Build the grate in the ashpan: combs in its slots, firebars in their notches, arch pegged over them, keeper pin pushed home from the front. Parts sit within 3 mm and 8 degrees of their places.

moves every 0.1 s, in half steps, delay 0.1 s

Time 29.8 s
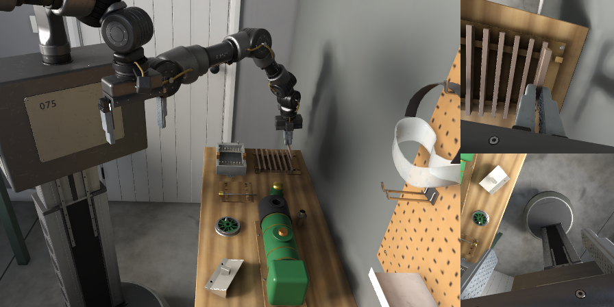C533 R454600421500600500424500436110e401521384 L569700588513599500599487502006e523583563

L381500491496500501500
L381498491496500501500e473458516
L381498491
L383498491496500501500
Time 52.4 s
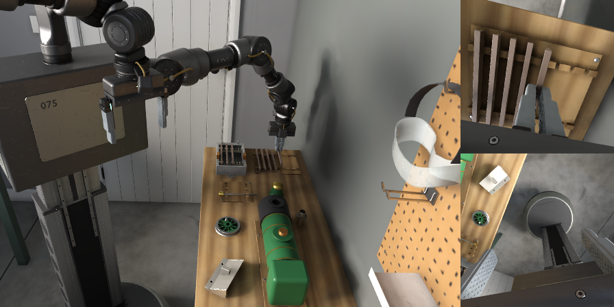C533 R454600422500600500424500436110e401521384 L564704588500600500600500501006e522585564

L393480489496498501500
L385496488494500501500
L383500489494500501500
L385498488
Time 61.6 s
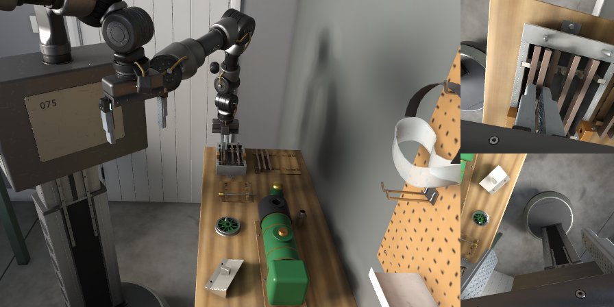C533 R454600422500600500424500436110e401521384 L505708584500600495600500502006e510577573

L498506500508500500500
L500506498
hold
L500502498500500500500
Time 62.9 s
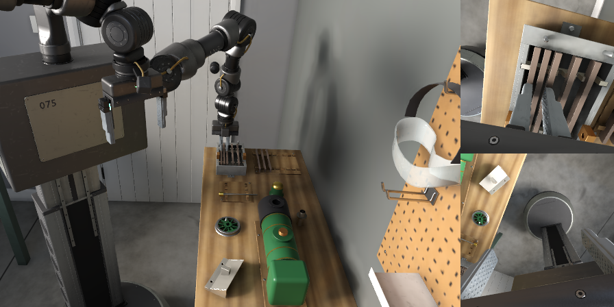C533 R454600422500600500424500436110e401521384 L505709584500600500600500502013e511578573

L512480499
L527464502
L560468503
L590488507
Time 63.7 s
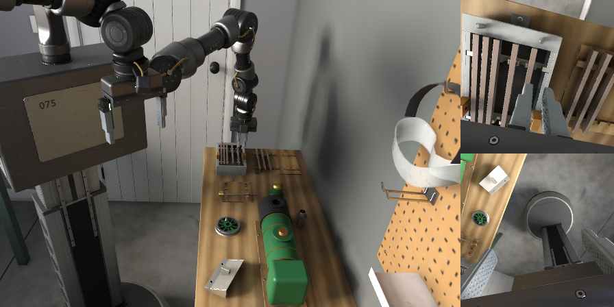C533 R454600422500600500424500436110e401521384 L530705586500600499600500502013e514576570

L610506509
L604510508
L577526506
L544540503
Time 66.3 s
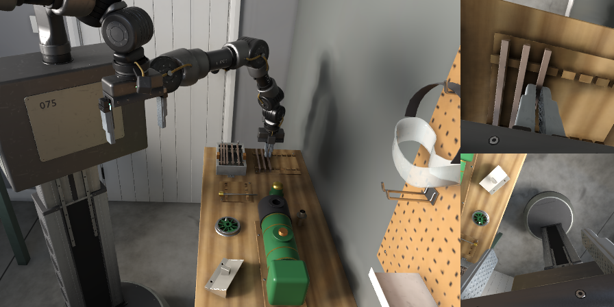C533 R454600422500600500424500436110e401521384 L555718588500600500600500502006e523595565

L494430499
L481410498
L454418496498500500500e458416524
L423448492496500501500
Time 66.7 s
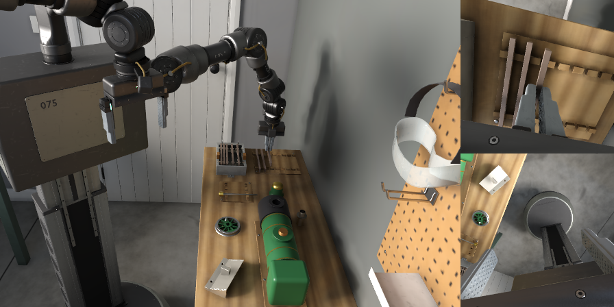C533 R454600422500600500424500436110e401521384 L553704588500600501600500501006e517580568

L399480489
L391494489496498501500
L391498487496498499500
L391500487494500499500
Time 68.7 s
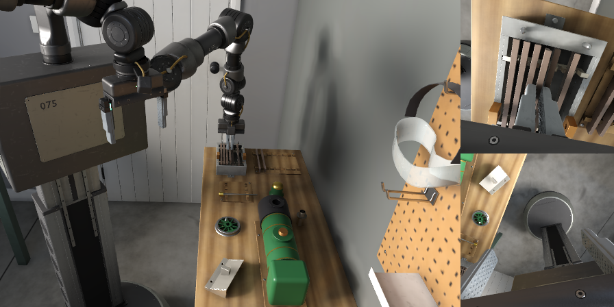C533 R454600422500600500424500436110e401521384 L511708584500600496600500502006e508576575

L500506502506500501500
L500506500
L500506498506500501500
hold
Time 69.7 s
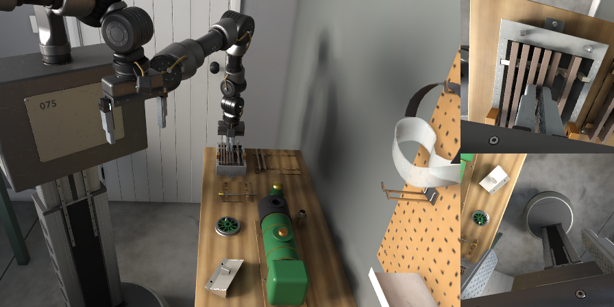C533 R454600422500600500424500436110e401521384 L511709584500600500600500502006e510577574

hold
hold
L506490501
L516470500
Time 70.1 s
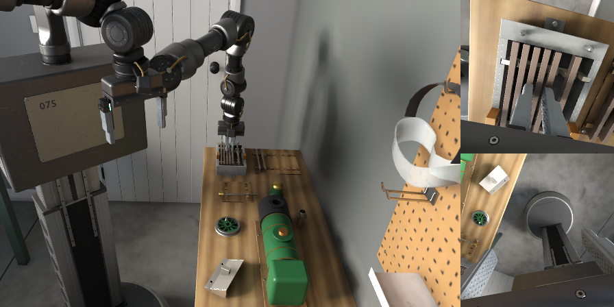C533 R454600422500600500424500436110e401522384 L512709584500600500600500502013e509577574

L542464503
L573480506
L603498510
L615508510
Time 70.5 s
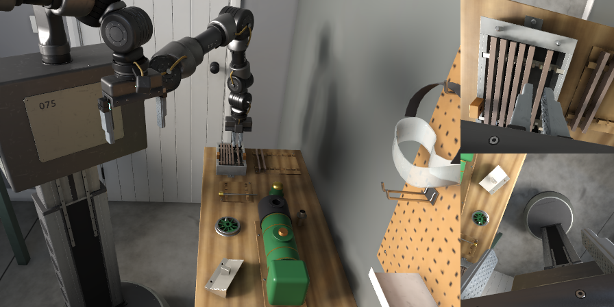C533 R453600421500600500424500436110e401521384 L524704586500600500600500502013e510574572

L615510512
L611512510
L590522509
L557534506
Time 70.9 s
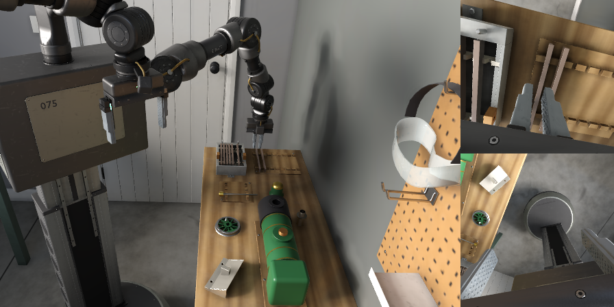C533 R454600422500600500424500436110e401521384 L545707588500600500600500502013e516582569

L527536502
L509522502
L502508500
hold
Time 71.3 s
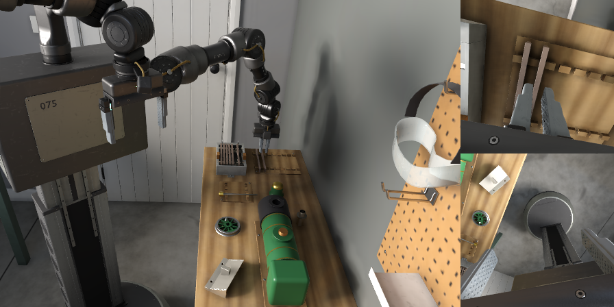C533 R454600422500600500424500436110e401521384 L549712588500600500600500502013e519588568

hold
hold
L500498500
L500510500
L500530500
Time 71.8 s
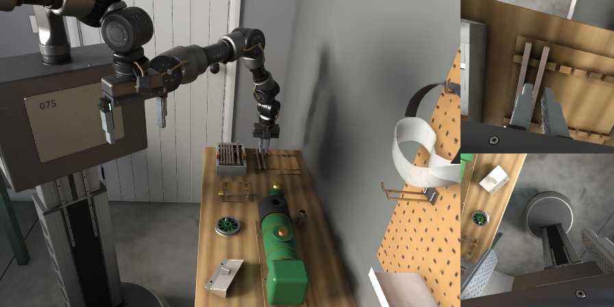C533 R454600422500600500424500436110e401521384 L549712588500600500600500502013e519588568

L500538498
L500524498
hold
hold
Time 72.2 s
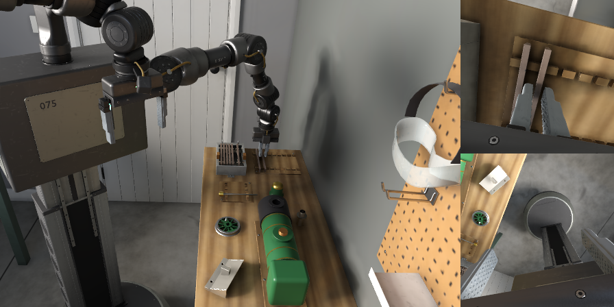C533 R454600422500600500424500436110e401521384 L549718588500600500600500502013e521593566

L498498500500500500487
hold
hold
hold
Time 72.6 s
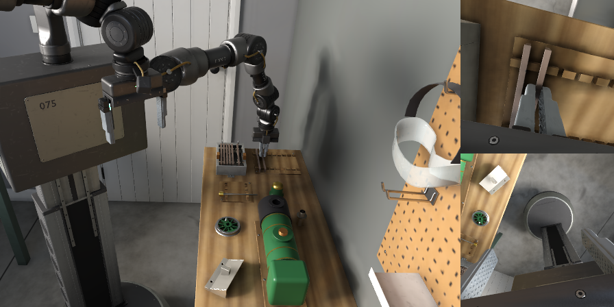C533 R454600422500600500424500436110e401521384 L549717588500600500600500502007e521593566

L500496500
L500476500
L498448500
L489420498
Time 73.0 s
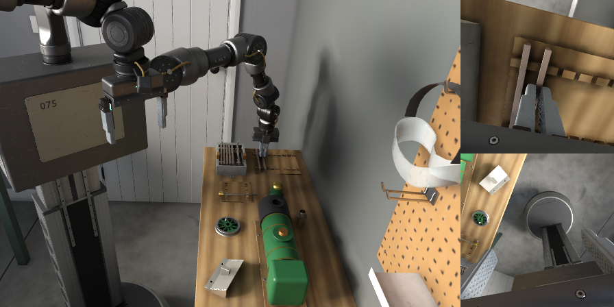C533 R454600422500600500424500436110e401521384 L549715588500600500600500502006e520589568

L474412495e456418524
L443432490498500498500
L415462486496500499500
L395488486494500501500
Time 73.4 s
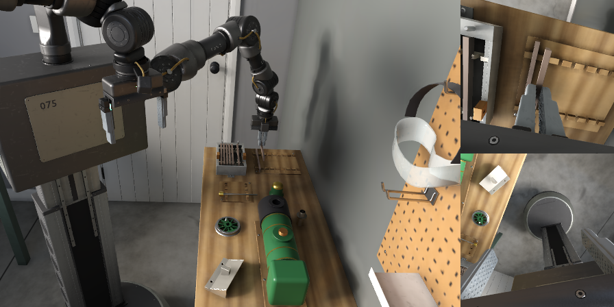C533 R454600421500600500424500436110e401521384 L542701587501600500600499502006e511574572

L397498486494500501500
L403504488494500501500
L418508489
L447522493
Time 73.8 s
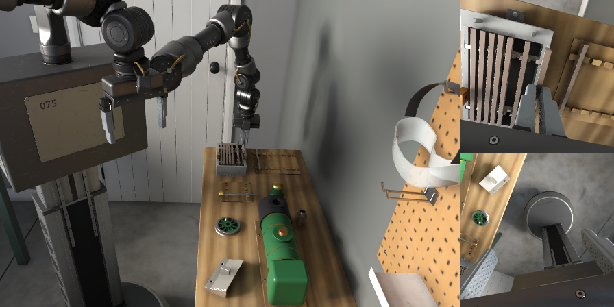C533 R454600422500600500424500436110e401521384 L522701585500600496600500502006e506570575

L474534495
L495528497
L500512500
hold
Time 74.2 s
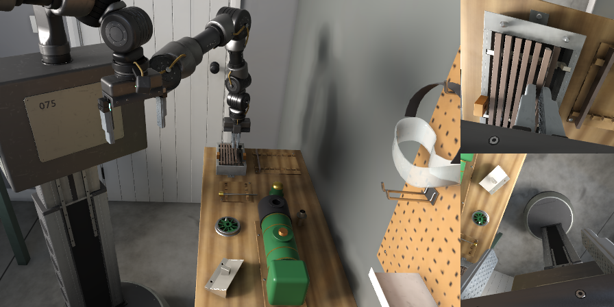C533 R454600422500600500424500436110e401521384 L517706584500600496600500502006e507574575

hold
hold
hold
L500506500
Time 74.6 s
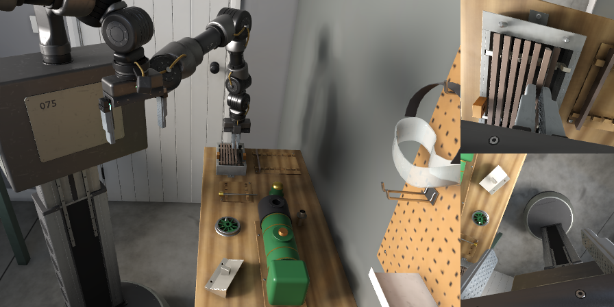C533 R454600422500600500424500436110e401521384 L517706584500600496600500502006e507574575

L500512500
L500512502
L497506507
L497504507502498500500
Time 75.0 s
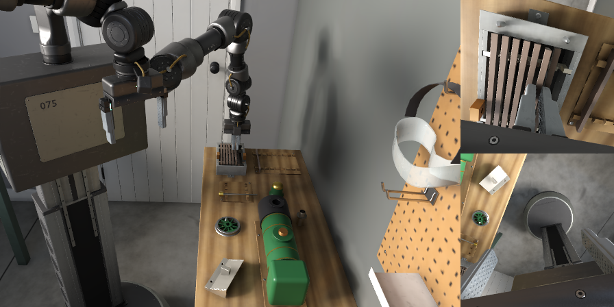C533 R454600422500600500424500436110e401521384 L517708584500600496600500502006e508576575

L498504502504500499500
L500506500506500501500
L500506498506500501500
hold
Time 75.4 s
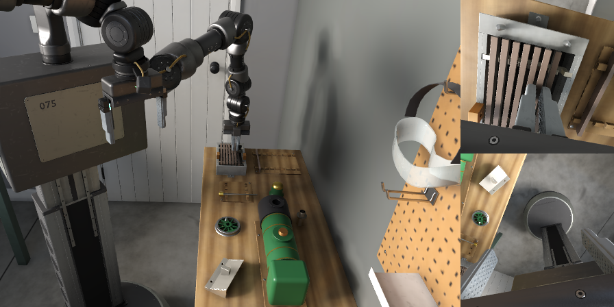C533 R454600421500600500424500436110e401521384 L517709584500600499600500502006e509577574

hold
hold
hold
hold
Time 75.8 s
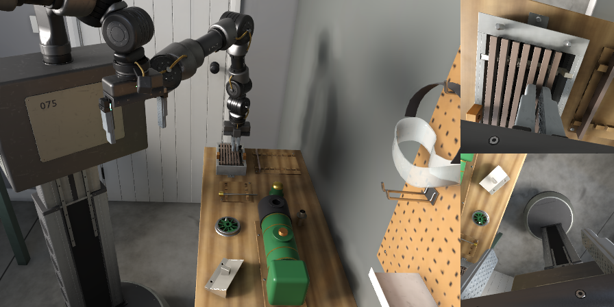C533 R454600422500600500424500436110e401521384 L517709584500600500600500502006e509577574

L500500500500500500510
L500500500500500500507
hold
hold
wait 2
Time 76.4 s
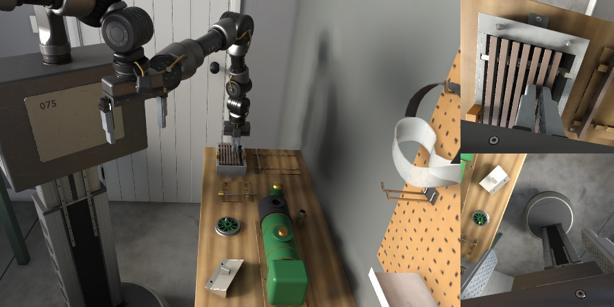C533 R454600422500600500424500436110e401521384 L517709584500600500600500502014e509577574

L502498500
L510480500
L525464503
L557472508
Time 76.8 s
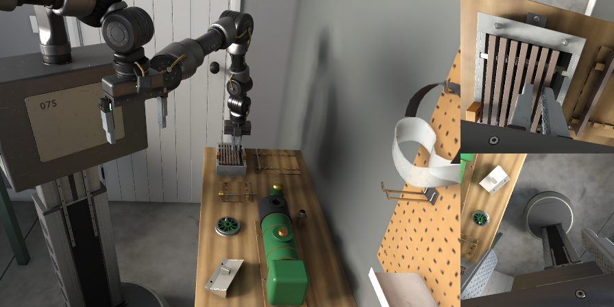C533 R454600422500600500424500436110e401521384 L519706585500600500600500502013e508574574

L589492513
L607510513
L605520514
L576534510
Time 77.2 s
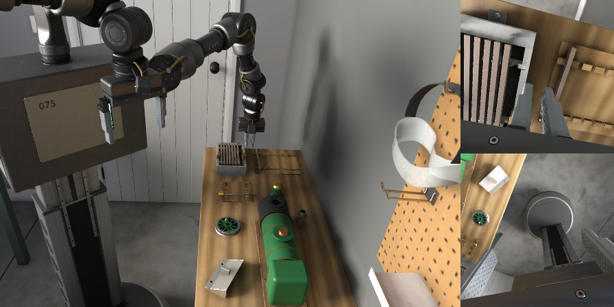C533 R454600422500600500424500436110e401521384 L538706587500600499600500502013e513579572

L540540506
L513528501
hold
hold
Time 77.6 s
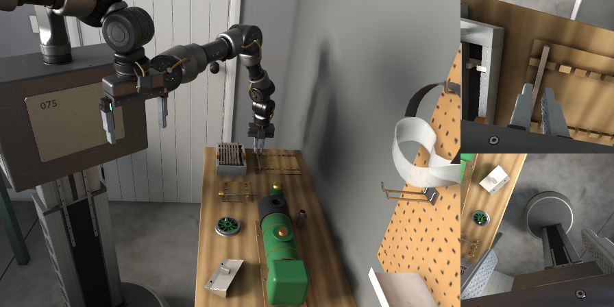C533 R454600422500600500424500436110e401521384 L543712588500600499600500502013e517586570

L500500500
hold
hold
L498512500
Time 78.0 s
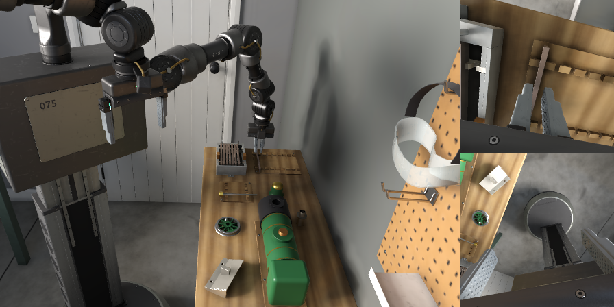C533 R454600422500600500424500436110e401521384 L543712588500600500600500502013e517586570

L498522500
L500528498
L500524500
L500516500
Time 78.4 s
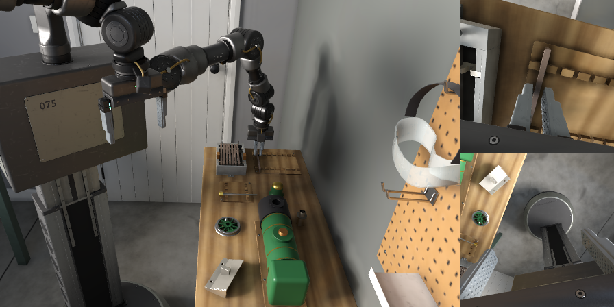C533 R454600422500600500424500436110e401521384 L543717588500600500600500502013e519590569

hold
hold
hold
L500498500502502500487
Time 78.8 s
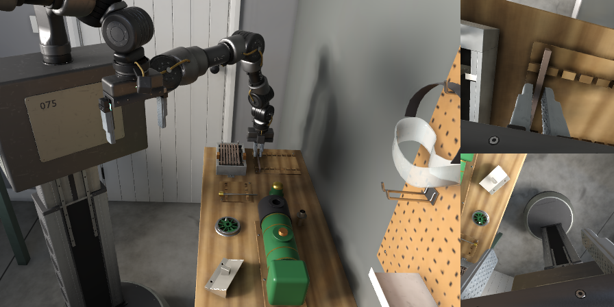C533 R454600422500600500424500436110e401521384 L543718588500600500600500502013e519591568

hold
L500500500500500500500
hold
hold
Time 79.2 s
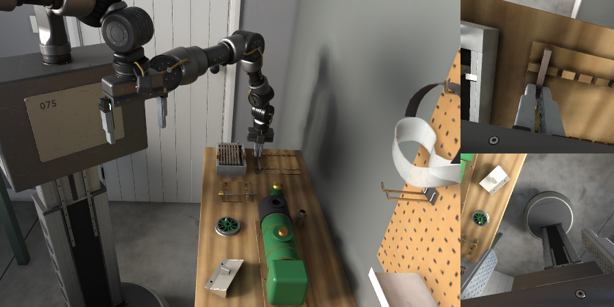C533 R454600422500600500424500436110e401521384 L543717588500600500600500502006e519591568

hold
L500486498
L500464498
L494436499
L485414499
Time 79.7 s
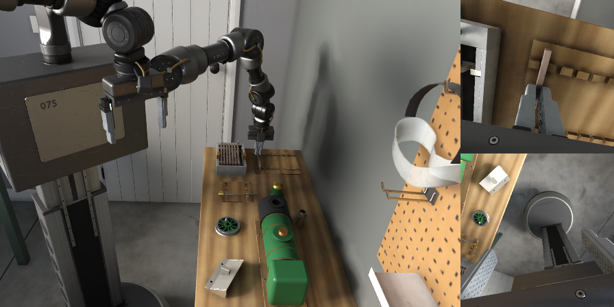C533 R454600422500600500424500436110e401521384 L543712588500600500600500502006e517585570

L464418494498500498500e452422523
L433444486496500499500e453436520
L412478480492500500500e457458520
L412498480492500502500e470478515
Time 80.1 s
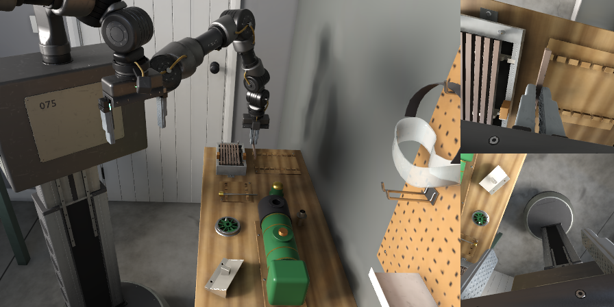C533 R454600421500600500424500436110e401521384 L532700586501600498600499502006e508572574

L435516486494500501500e484500512
L464530494e501520506
L487534497
L498520498
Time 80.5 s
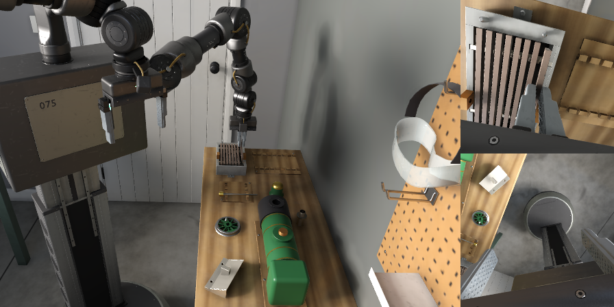C533 R454600422500600500424500436110e401521384 L523705584500600495600500502006e507575575

hold
hold
hold
hold
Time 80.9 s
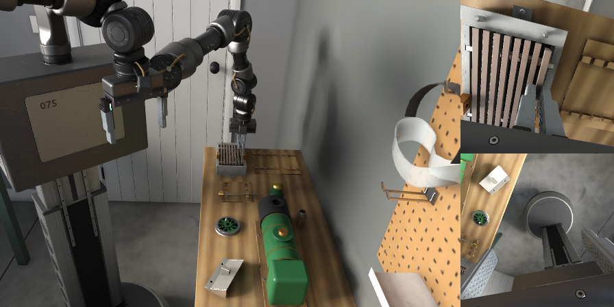C533 R454600422500600500424500436110e401521384 L523706584500600496600500502006e507575575

L500506500
L500512502
L501510504
L499506506
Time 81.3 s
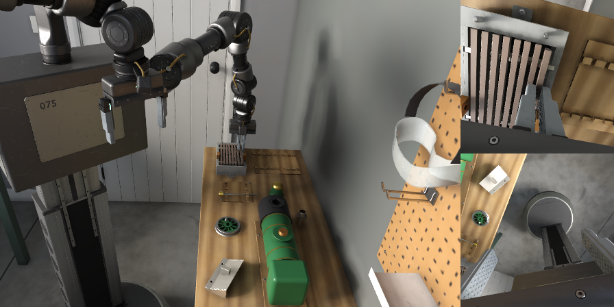C533 R454600422500600500424500436110e401521384 L523708584500600496600500502006e508577575

L499504504502500500500
L498506502506500501500
L500506500
L500506498506500501500
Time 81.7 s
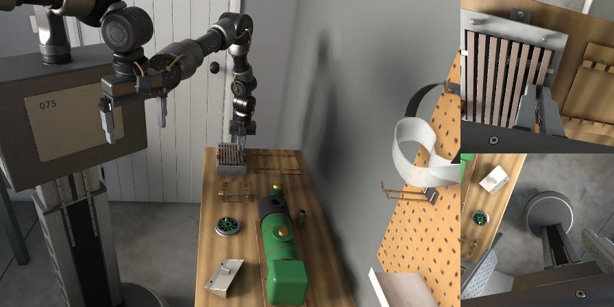C533 R454600421500600500424500436110e401521384 L523709585500600498600500502006e509578574

hold
hold
hold
hold
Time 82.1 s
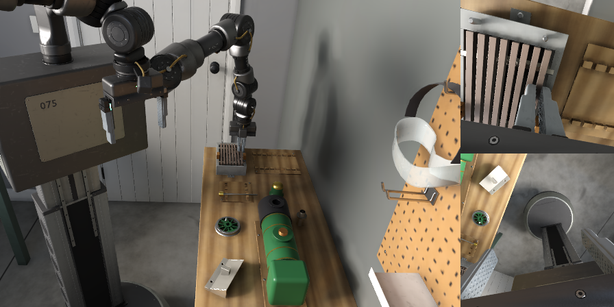C533 R454600422500600500424500436110e401521384 L523709585500600500600500502006e509578574

hold
L500500498500500500510
L500500500500500500507
hold
L498500500
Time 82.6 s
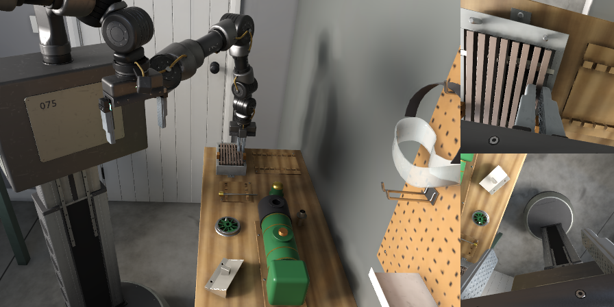C533 R454600422500600500424500436110e401521384 L524709584500600500600500502016e509578574

L503488493500502500500
L509464484500506500500
L524450460500514500520
L542454423500526500500
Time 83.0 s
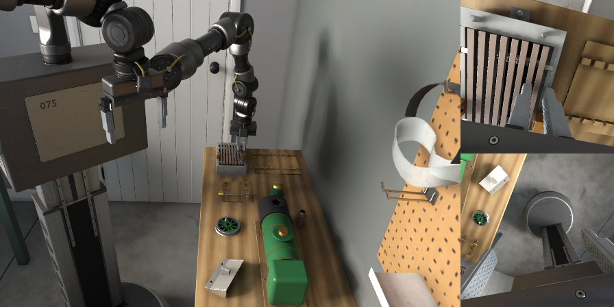C533 R454600422500600500424500436110e401521384 L525705583500600500600500499013e508573574

L558466393500538500500
L566472379500542500500
L563472376500544500500
L558470373498546500500e527512482
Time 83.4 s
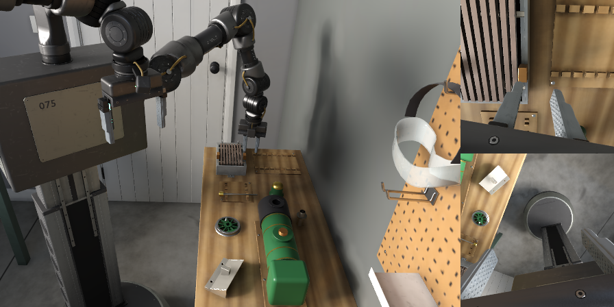C533 R454600421500600500424500436110e401521384 L536698563500600500597500475036e512571570

L549468370500548500500e526522486
L543466368500548500500
L534466366500548500500
L526468365500548500500
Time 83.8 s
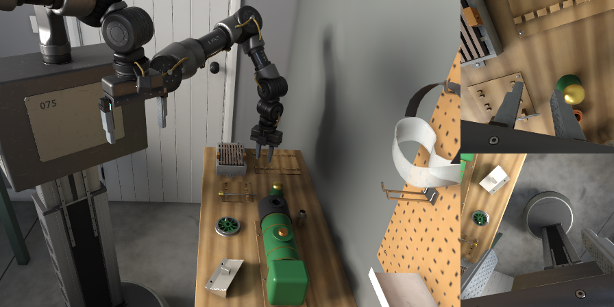C533 R454600422500600500424500436110e401521384 L545692538500600500584500446036e518576566

L517472361500550500500
L508474361500550500500
L501480383500542500500
L497488421500528500500
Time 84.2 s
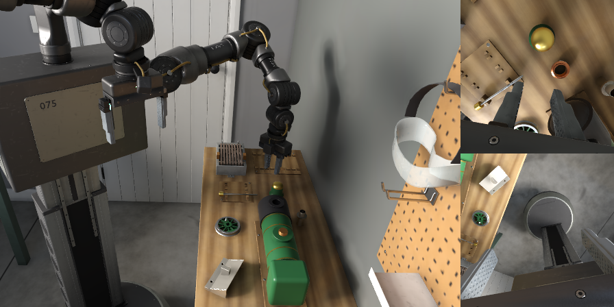C533 R454600422500600500424500436110e401521384 L548686511500600500561500421036e527591559

L494494456500516500500
L496496470500512500500
L494496473500510500500
L494498471500510500500
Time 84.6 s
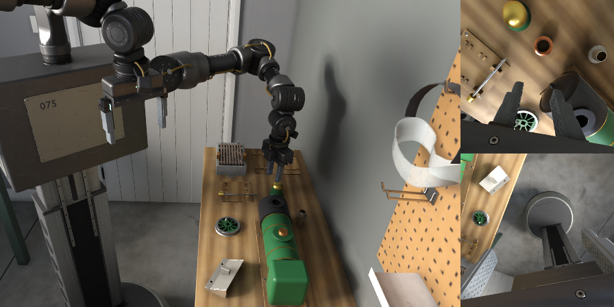C533 R454600422500600500424500436110e401521384 L547685501500600500551500414036e530599556

L495498468498510500500
Re502500500 L495500468500512500500e514518479
L493500469500512500500e518508478
L494496464500512500500e520500471
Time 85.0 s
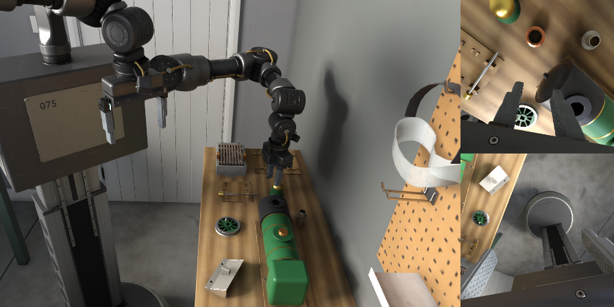C533 R454600422500600500424500436110e401521384 L546685496500600500545500411036e533603551

L488496454500516500500e524500462
L483496442500522500500e530498450
L482498434500524500500e532496442
L478496427500526500500e534494431
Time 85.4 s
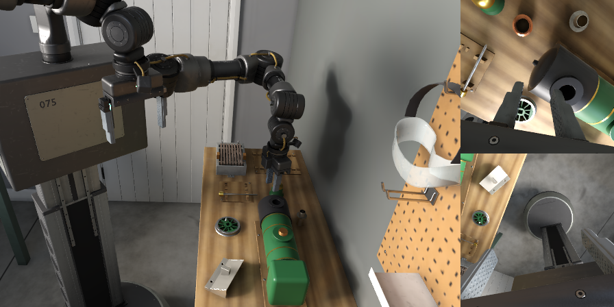C533 R454600422500600500424500436110e401522384 L544684486500600500534500406036e538602542

L463496406500534500500e541488405
L448498384500544500500e544482376
L437498373500548502500e542466356
L431502372500546502500e531452344
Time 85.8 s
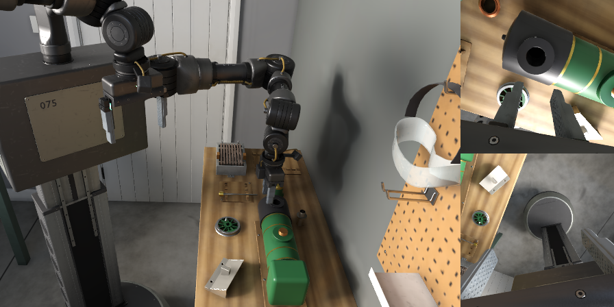C533 R454600422500600500424500436110e401521384 L536684467500600500510500400036e546599520

L426506379500544500500e515448335
L421512384500544500500e503462338
L417522391500542500500e490490342
L415530394498540502500
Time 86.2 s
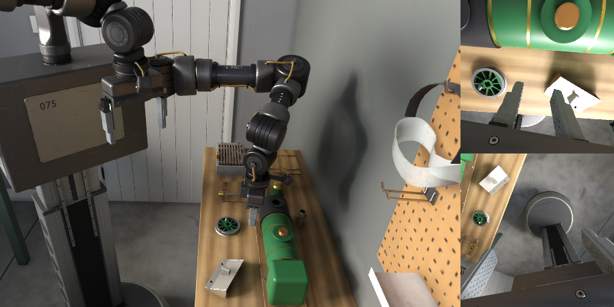C533 R454600421500600500424500436110e401521384 L522685444500600501479501402036e547592488

L423548408498536500500
L436562424498530500500
L461568455500518500500
L483562479
